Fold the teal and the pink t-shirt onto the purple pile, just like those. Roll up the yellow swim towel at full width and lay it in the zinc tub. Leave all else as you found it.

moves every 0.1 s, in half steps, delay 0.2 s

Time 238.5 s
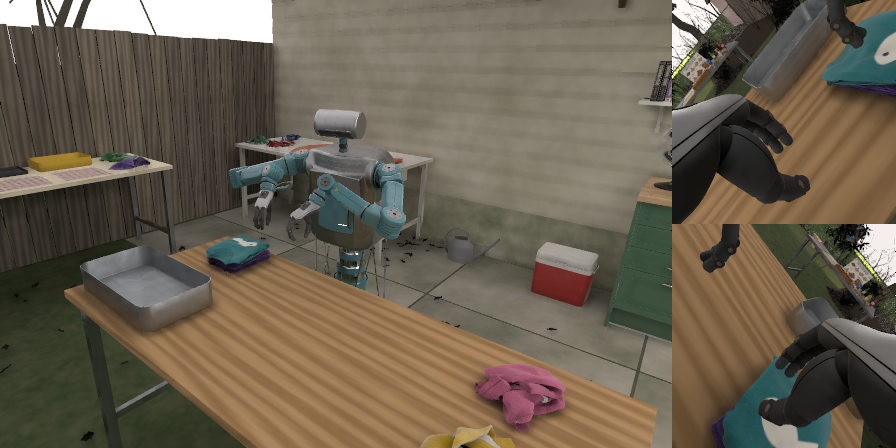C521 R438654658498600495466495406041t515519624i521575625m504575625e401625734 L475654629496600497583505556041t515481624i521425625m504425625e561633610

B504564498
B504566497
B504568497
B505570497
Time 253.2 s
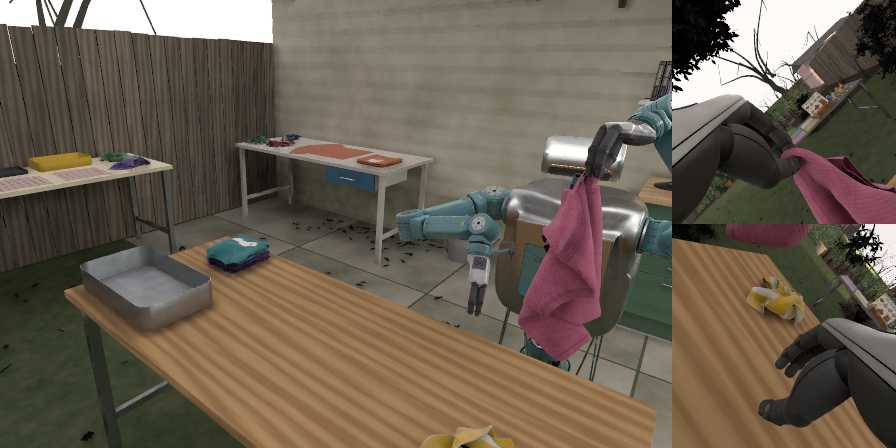C521 R602654509498600495461495408041t515519624i521575625m504575625e568625590 L628546452453582467567557547000t515459622i521444625m504445624e708578462

hold
hold
hold
hold
hold
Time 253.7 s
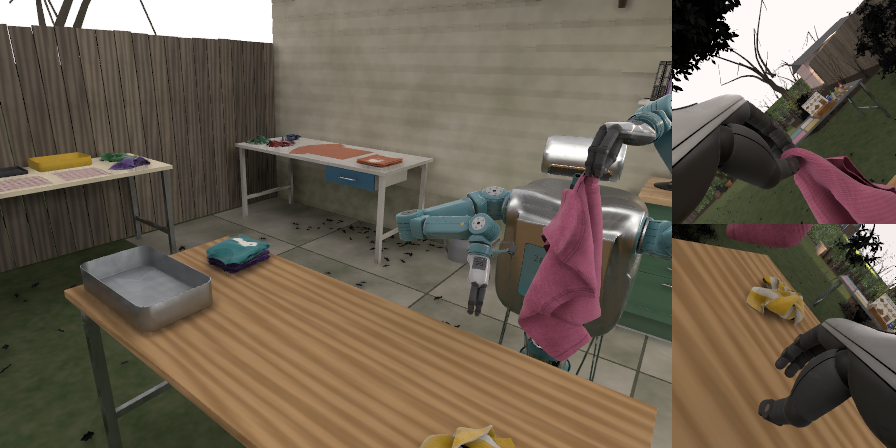C521 R602654509498600495461495408041t515519624i521575625m504575625e568625590 L628546452453582467567557547000t515459622i521444625m504445624e708578462

hold
R499492498497500495500
R497484495495500488500t500498500i500501500m500501500
R497474491493502481500
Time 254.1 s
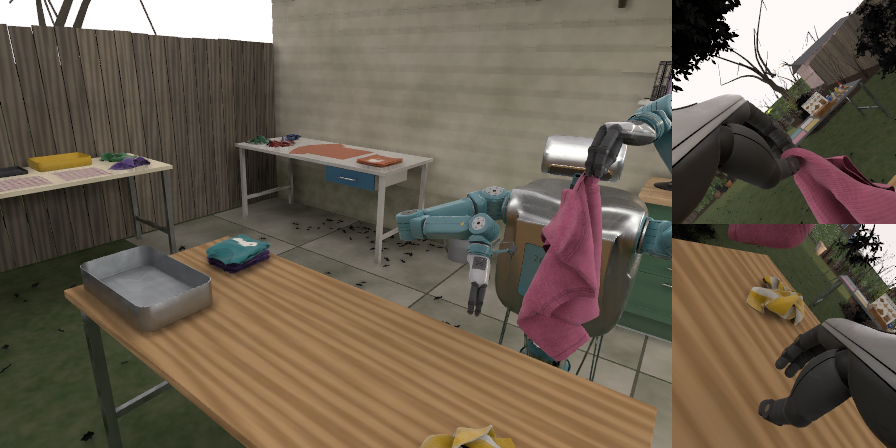C521 R602653508499600494461495408041t515519624i521575625m504575625e568625590 L628546452453582467567557547000t515459622i521444625m504445624e708578462

R496468486490502476500t500498500i500502500m500502500
R494462484488502471500
R494458484487502467500t501498500i500502500m500502500
R494454484487502467500
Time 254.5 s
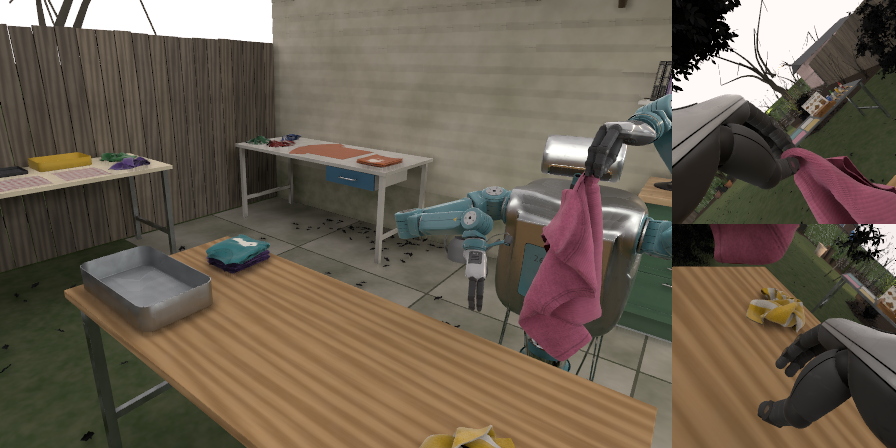C521 R602647506516598488459495409045t515517624i521577625m504577625e568624593 L628546452453582467567557547000t515459622i521444625m504445624e708578462

R495454482485504466500t500498500i500502500m500502500
R495456482485504466500t500498500
R493458481485502466500t500498500i500502500m500502500
R495458482485502466500t500498500
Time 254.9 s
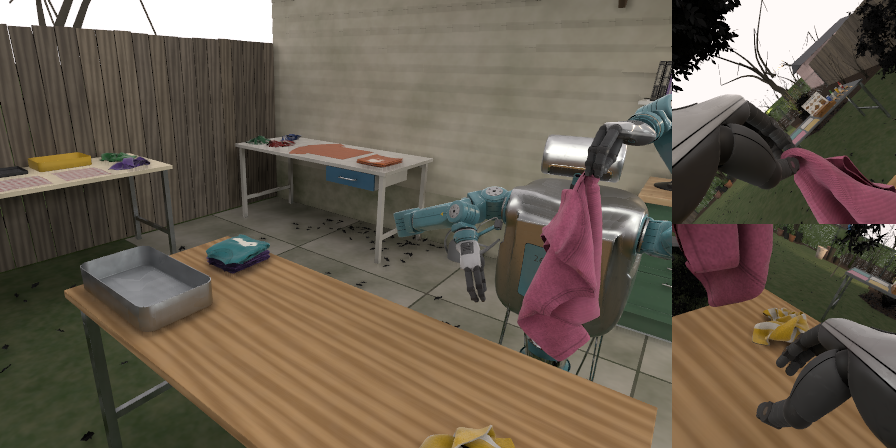C521 R602635501541588476456497410049t515515624i521579625m504579625e567625596 L628546452453582467567557547000t515459622i521444625m504445624e708578462

R495458482484504468500t500498500i500502500m500502500
R495458482484504468500
R495458482485504466500t500498500i500502500m500502500e503508505
R497458482483504466500i500502500e503508505
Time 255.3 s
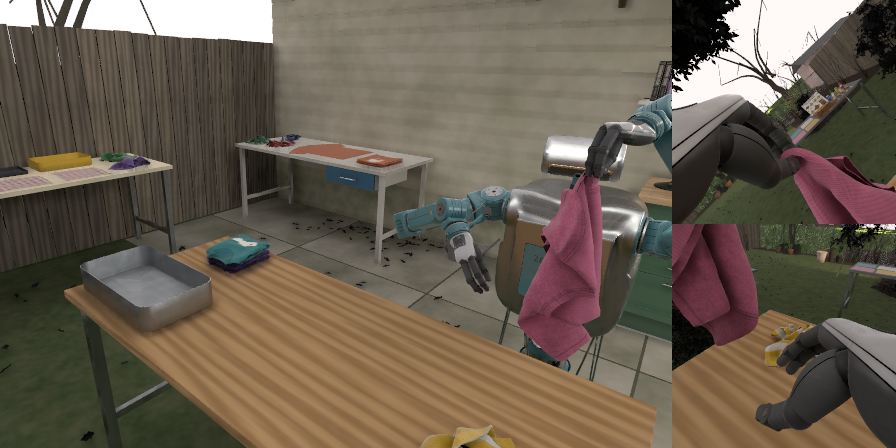C521 R602627497558575467453498412053t515513624i521580625m504581625e568627597 L628546452453582467567557547000t515459622i521444625m504445624e708578462

R497458482482504468500t500498500i500502500m500502500
R497460482484504468500t500498500i500502500
R497460482484502468500t500498500i500502500m500502500
R497460482482502468500t500498500m500502500
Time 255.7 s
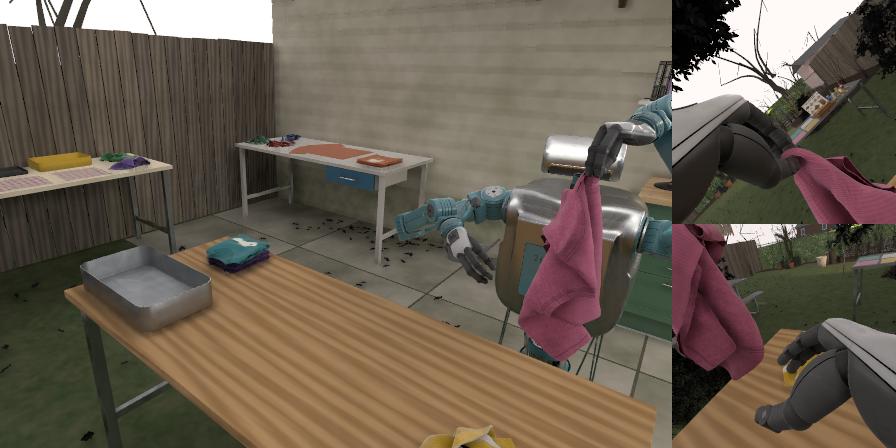C521 R601617493573554458450499413057t515511624i521583625m504583625e568629597 L628546452453582467567557547000t515459622i521444625m504445624e708578462

R497460482482504470500t500498500i500502500m500502500
R499464483483504472500
R500470485487504475500m500501500
R499478489491502483500
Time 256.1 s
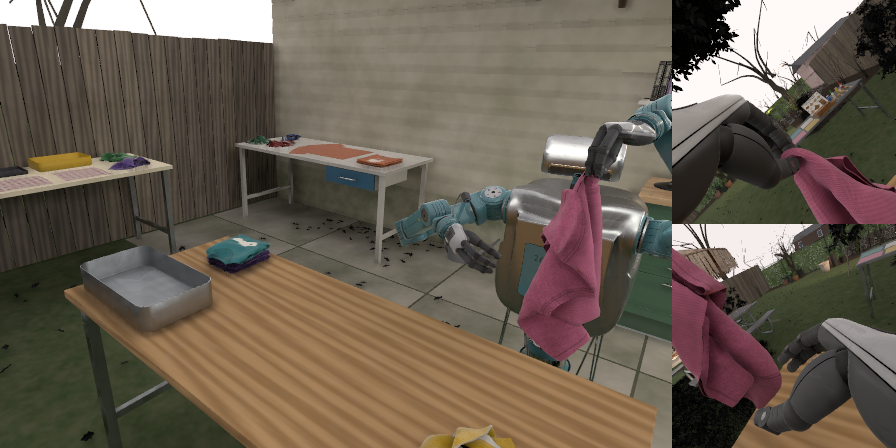C521 R601608489581532451448499414061t515509624i522585625m504585625e570633595 L628546452453582467567557547000t515459622i521444625m504445624e708578462

R500484494493502488500
R501492496
hold
hold
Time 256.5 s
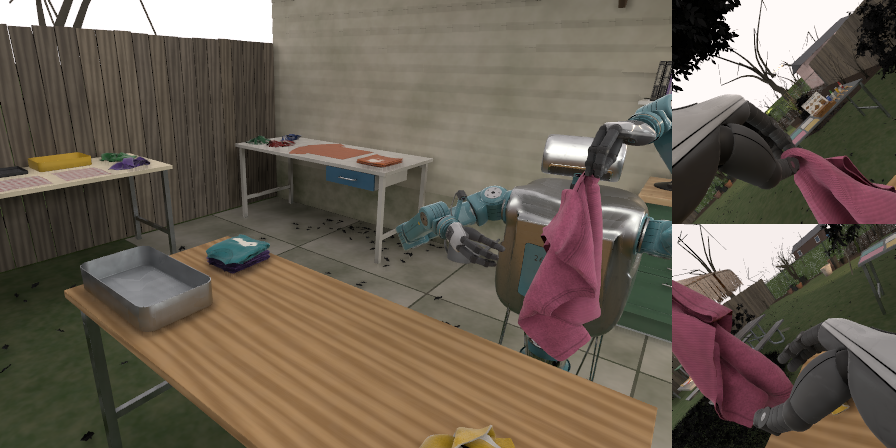C521 R601604487583521448447500415061t515509624i522585625m504585625e571635594 L628546452453582467567557547000t515459622i521444625m504445624e708578462

hold
R498494493497498495500i500499500m500499500
R498488485494496492500t500502500i500497500m500497500
R500480473491492487500t500504500m500499500
R500474465491490483500t500502500m500498500
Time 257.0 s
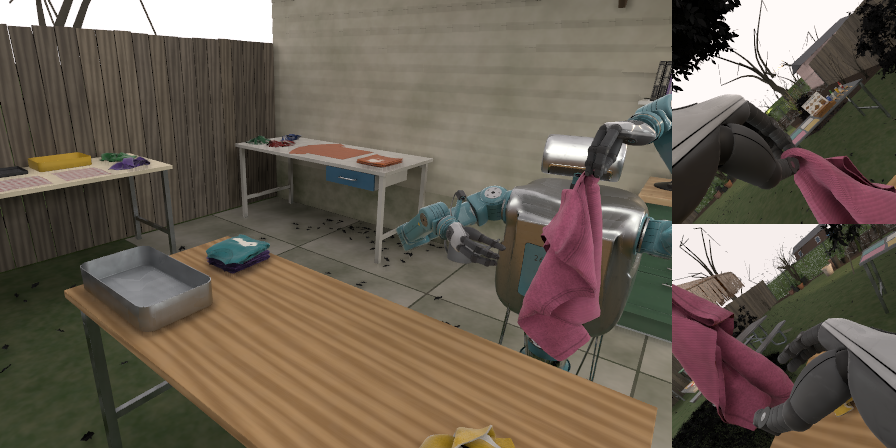C521 R601603486584517449448500414060t515509624i522584625m504584625e571636592 L628546452453582467567557547000t515459622i521444625m504445624e708578462

R504470459490490478500t500502500
R509468457490492478500t500506500i499496500m500497500
R514468458489492480500t500504500i500496500m500496500
R520470462491494483500t500504500i500497500m500498500
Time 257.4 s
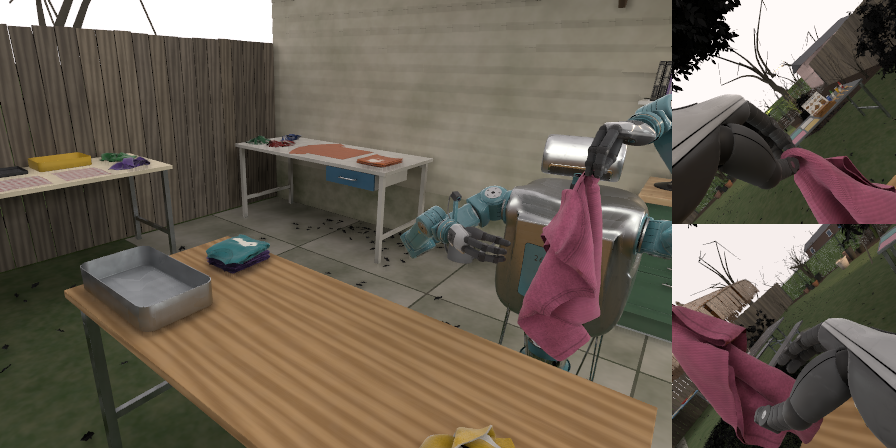C521 R602595477590499455455500410052t515514624i521580625m504581625e575638581 L628546452453582467567557547000t515459622i521444625m504445624e708578462

R525474466493496488500t500501500m500498500
R530474469495498490500t500503500i500498500
R534476470495500490500t500507499i500495499m500497499
R538478472497500491500t500499500i500499500m500499500
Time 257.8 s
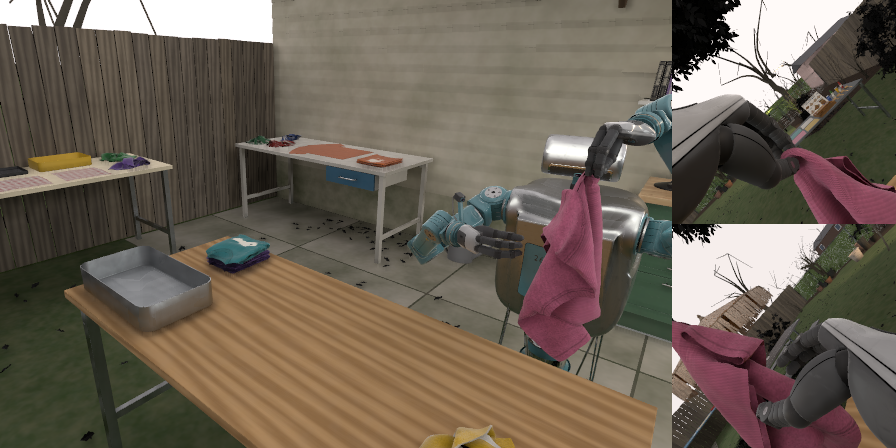C521 R607590470590490459458500409048t515516624i521578625m504579625e579638572 L628546452453582467567557547000t515459622i521444625m504445624e708578462

R537482475i500501500
R533486481499502498500t500496500
R527490487499502498500
R519494491e500492494
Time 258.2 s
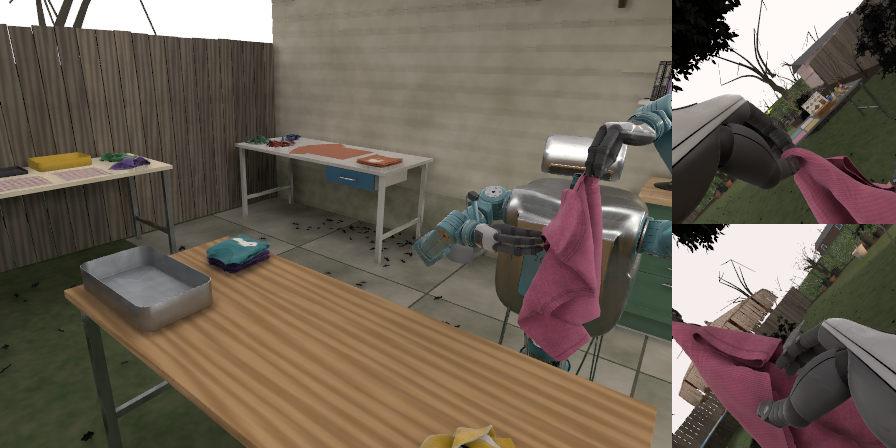C521 R614585465590485459458500409047t515516624i521577625m504578625e582636566 L628546452453582467567557547000t515459622i521444625m504445624e708578462

R511496497
hold
R500500500
hold
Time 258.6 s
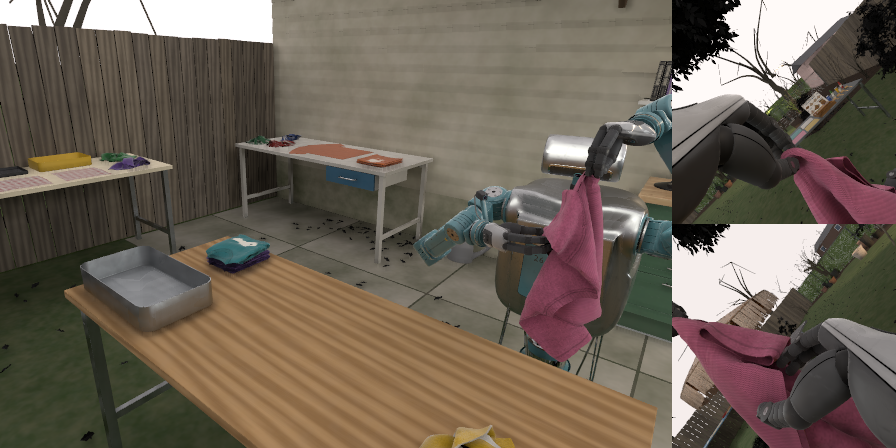C521 R617584464590484458458500409047t515516624i521578625m504578625e582635566 L628546452453582467567557547000t515459622i521444625m504445624e708578462

hold
hold
hold
hold
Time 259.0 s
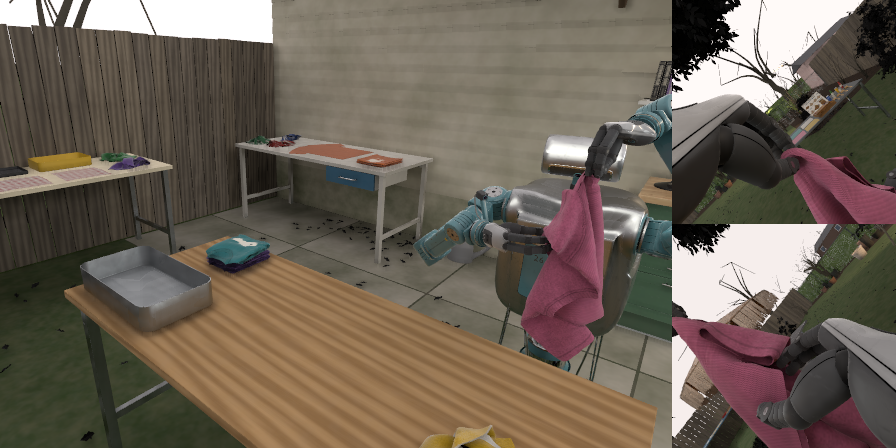C521 R617585464590484458458500409047t515516624i521578625m504578625e582635566 L628546452453582467567557547000t515459622i521444625m504445624e708578462

hold
hold
hold
hold
hold
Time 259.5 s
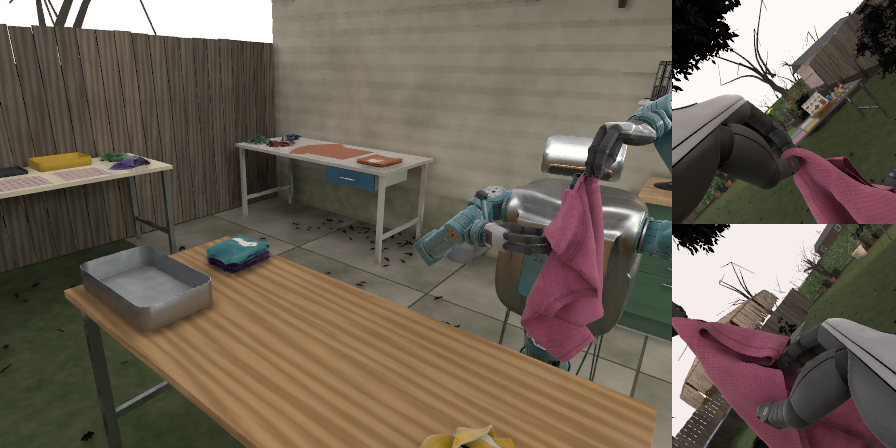C521 R617585464590484458458500409047t515516624i521577625m504578625e582635566 L628546452453582467567557547000t515459622i521444625m504445624e708578462

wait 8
Rt500502500i500499500m500499500
R500498500t500507500i500496500m500498500
Rt500501500i499500500m500499500
R502498501t500504500i500497500m500498500
Rt501508499i500494499m500496499
Rt501513498i500491499m500495499
Ri500493499m500495499
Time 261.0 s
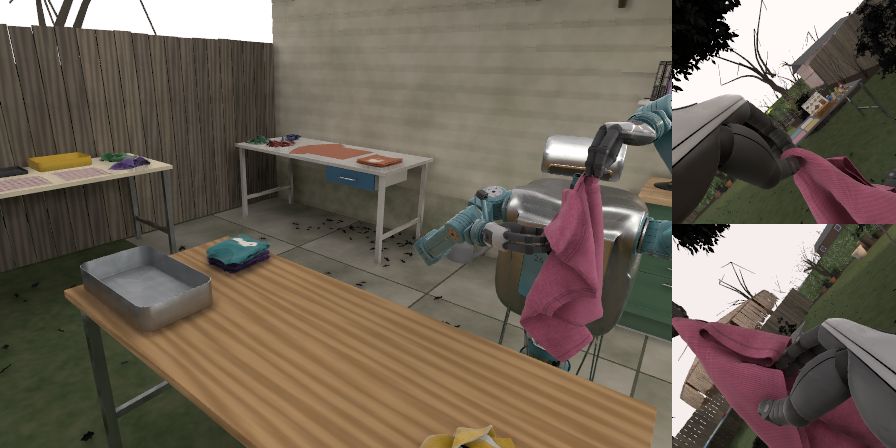C521 R617584464590484458458500409038t515522624i521573625m504575625e582635565 L628546452453582467567557547000t515459622i521444625m504445624e708578462

Rt500508498i500494499m500495499
R500498500t500502500i500497500m500496500
hold
R500498500t500498501i500500501
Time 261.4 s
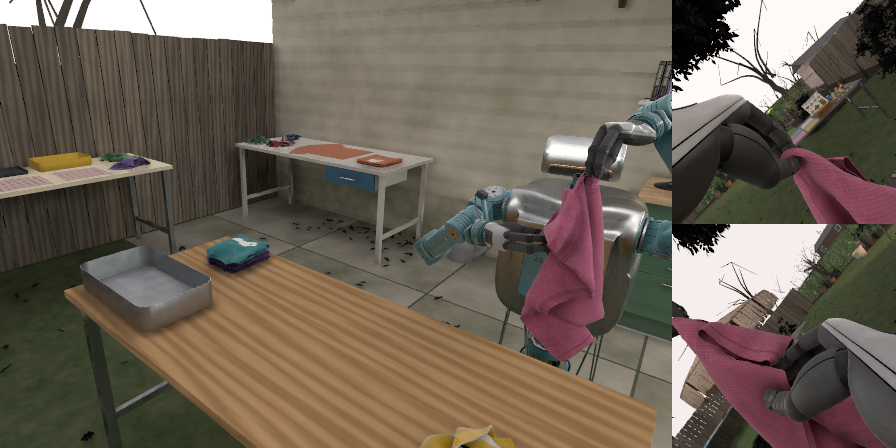C521 R617584464590484458458500409020t516533622i521565624m504569624e582635565 L628546452453582467567557547000t515459622i521444625m504445624e708578462

Rm500499501
R502498499
Rt500500501i500499500m500498500
R502498501t500505499i500496499m500497499
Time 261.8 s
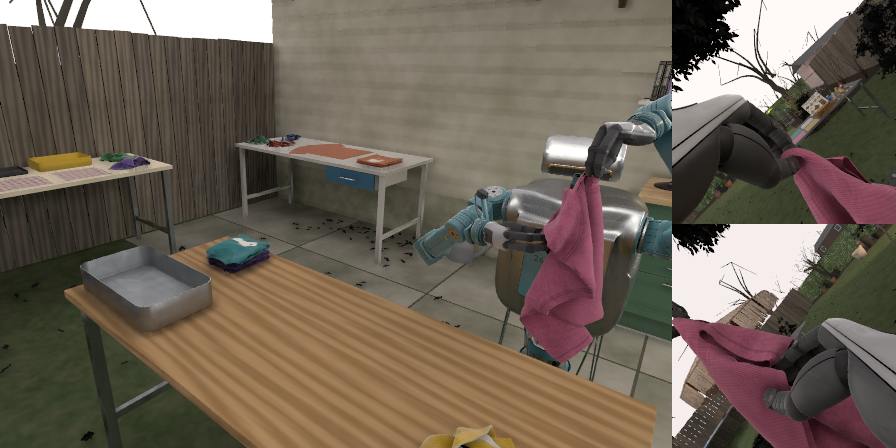C521 R617584464590484458458500409020t516531623i521565625m504568625e582635565 L628546452453582467567557547000t515459622i521444625m504445624e708578462

R500498500t500505499
R500498500t500508498i500495499m500496499
Rt500506499i500496499
R502498501t500505499i500496499m500497500
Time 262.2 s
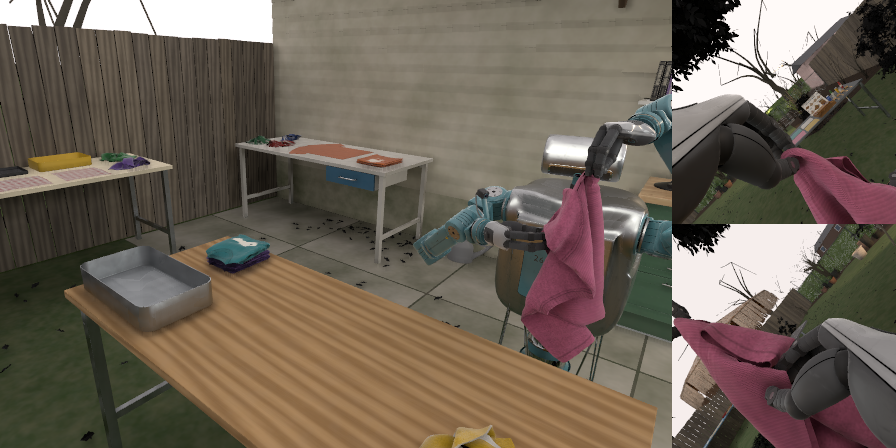C521 R618583464590484458458500409012t516536622i521561624m504565624e582634565 L628546452453582467567557547000t515459622i521444625m504445624e708578462

Rt500504499i500497499m500498500
Ri500497500m500498500
Rt500501500i500499500
R500498500t500502500i500498500m500498500
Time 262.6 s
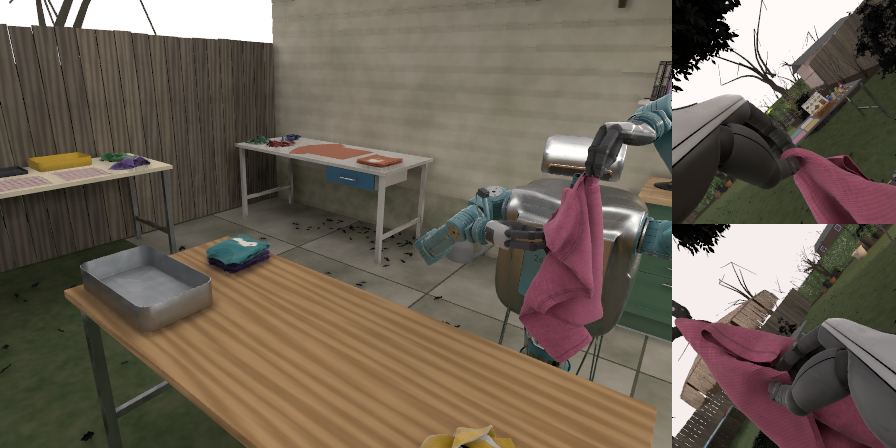C521 R618583464590484458458500409003t516541621i521557623m504561624e582634565 L628546452453582467567557547000t515459622i521444625m504445624e708578462

Rt500503500i500498500m500498500
Rt500504499i500497499
R502498499t500504499i500496499m500497500
Rt500504499
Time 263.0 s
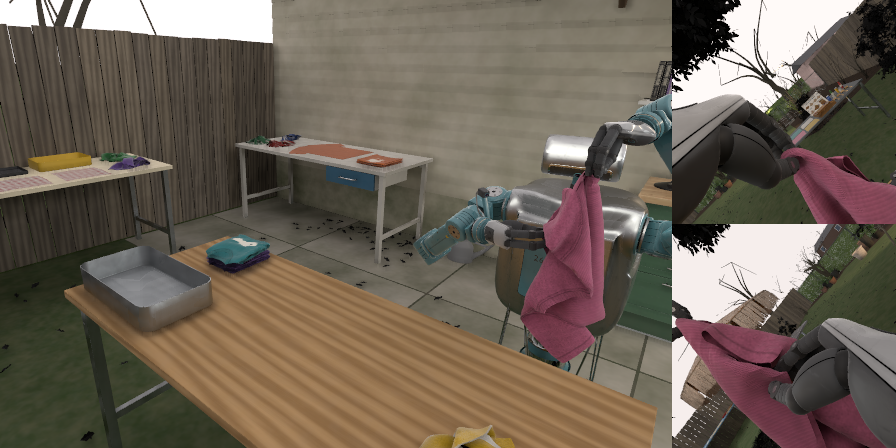C521 R618583464590484458458500409002t516541622i521557624m504560624e582634565 L628546452453582467567557547000t515459622i521444625m504445624e708578462

hold
R500498500t500505498i499496499m500498499
Rt500506498i499495499m500498499
hold
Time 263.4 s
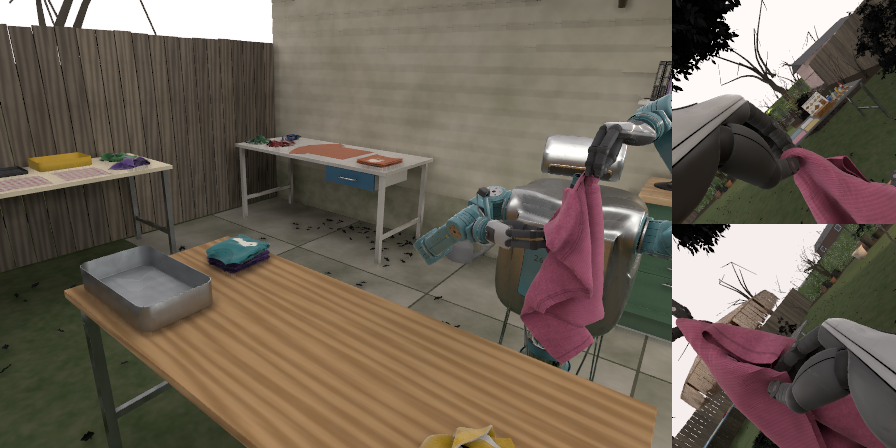C521 R618583464590484458458500409001t516541622i521556624m504558624e582634565 L628546452453582467567557547000t515459622i521444625m504445624e708578462

R500498500
R502498501i500495498m500498500
R502498501
hold
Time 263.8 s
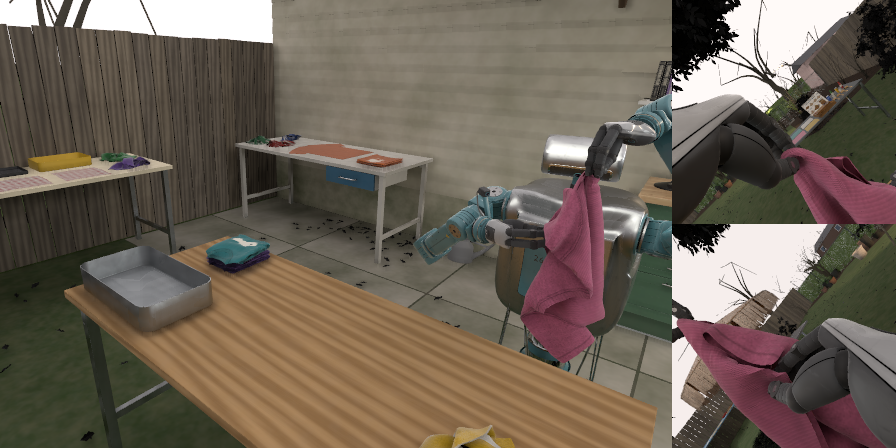C521 R618582464590484458458500409001t516541622i520556624m504557624e582634565 L628546452453582467567557547000t515459622i521444625m504445624e708578462

Rm500498499
hold
hold
hold
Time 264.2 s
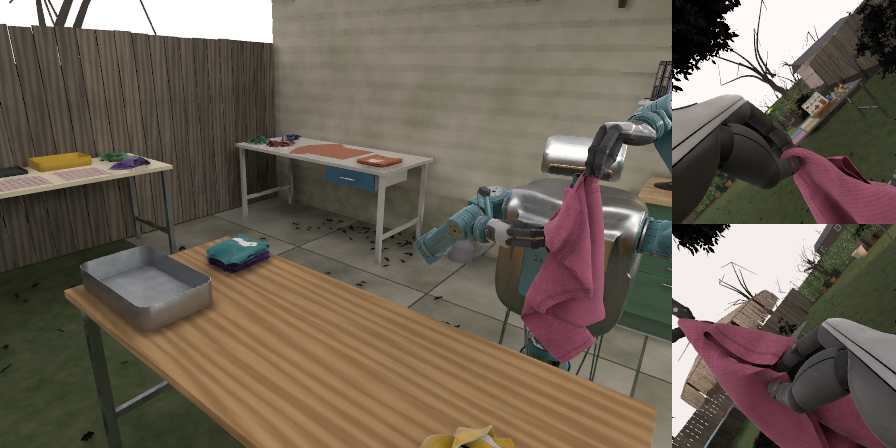C521 R618582464590484458458500409000t516541622i521556624m504557624e582633565 L628546452453582467567557547000t515459622i521444625m504445624e708578462

hold
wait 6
R497496503496498505500
R492492506493496510500 L502500499
R487488509489494517500 L502502499
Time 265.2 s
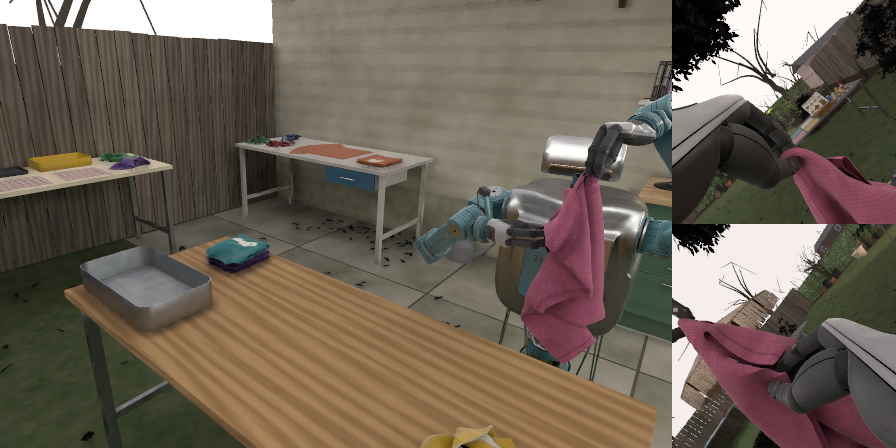C521 R618582464590485459458499409000t516541622i521556624m504557624e582633565 L628546452453582467567557547000t515459622i521444625m504445624e708578462

R482484511486494525500 L502504499
R481478515483492530500 L505506497
R480474517482490532500t500507498 L505506497
R481470515484492533500 L505508497e512502495
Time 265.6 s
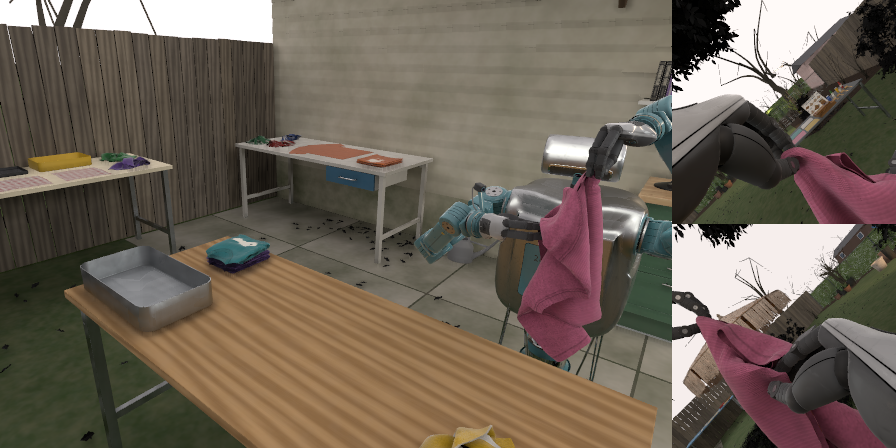C521 R615579467593497464464483408000t516541622i521556624m504557624e582631563 L629547452453582467567558547000t515459622i521444625m504445624e709579461

R483468514483492535500 L504508499
R485468514483492535500i500494498 L504506499
R488466513483494535500m500498499 L504506499
R489466509486496533500 L505508497
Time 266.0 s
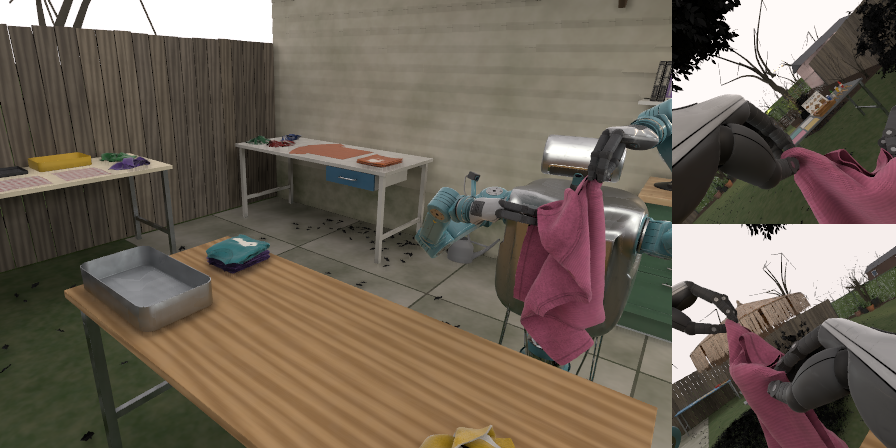C521 R611573470594516469476465410000t516541623i521556624m504557624e582623560 L630548451453582467567557547000t515459622i521444625m504445624e711579460

R493464508486496533500 L505508497
R495462509486496533500 L504506499
R495460509486496533500 L504506499
R498458508486498533500 L506508500
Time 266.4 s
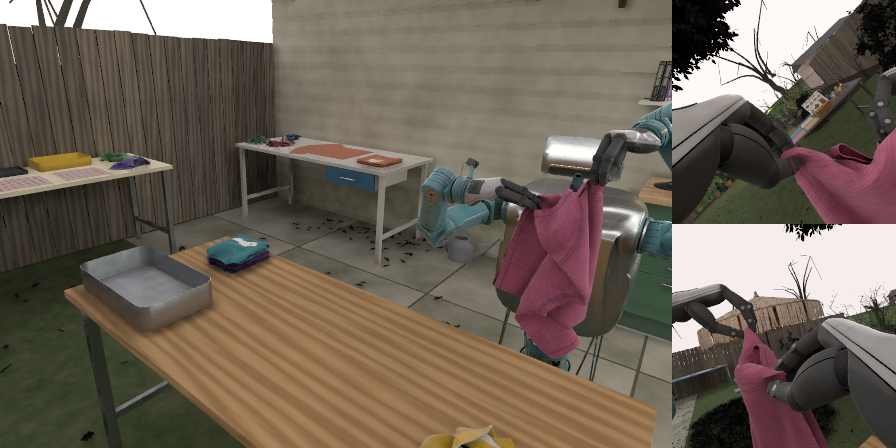C521 R609567472588536469490451414000t516541623i521556624m504557624e582612557 L631550451453582467567557547000t515459622i521444625m504445624e712581459

R500456508485498535500 L506510500
R502454509485498535500 L506510500
R502452509483498535500 L504510499
R502452509483500535500 L506508500
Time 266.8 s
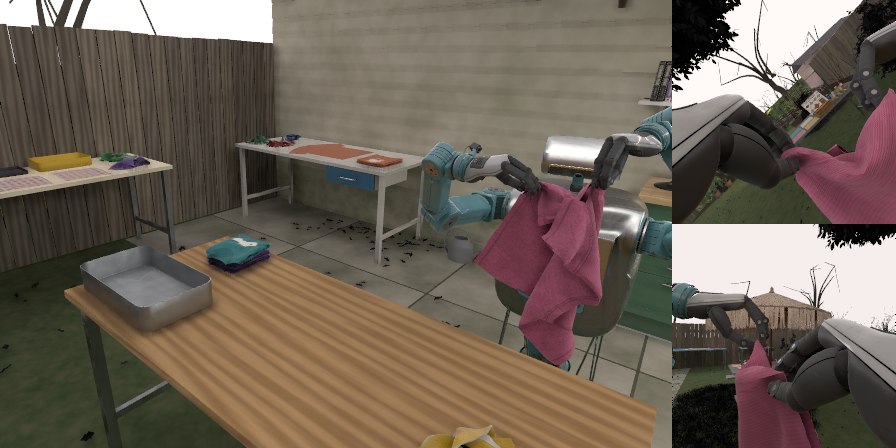C521 R609558474578553466505441419000t516541623i521556624m504557624e584599556 L632552451453582467567558547000t515459622i521444625m504445624e713582458

R503450509482500534500 L506508500
R504454507483500530500 L506508500
R505460506486502527500 L504508499
R503470503488502519500 L502506499
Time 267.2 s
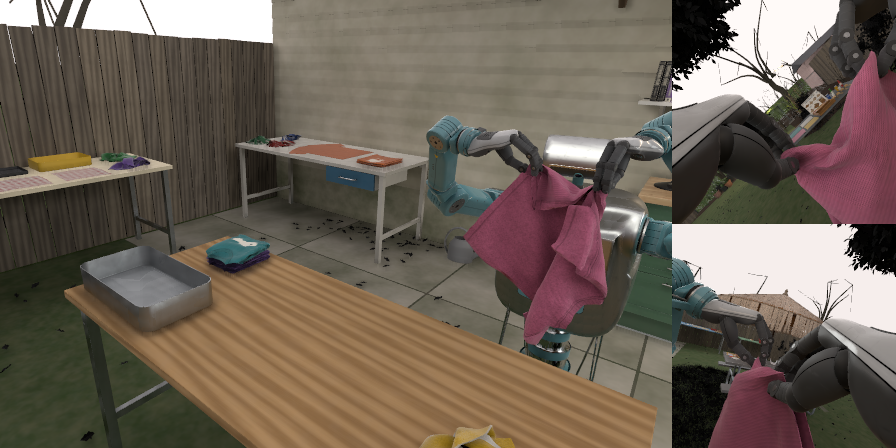C521 R609548475563566459521435427000t516541623i521556624m504557624e588586556 L633554451453582467567558547000t515459622i521444625m504445624e714584457

R503478503492500512500 L502504501
R501490502496500507500
R499496502
hold
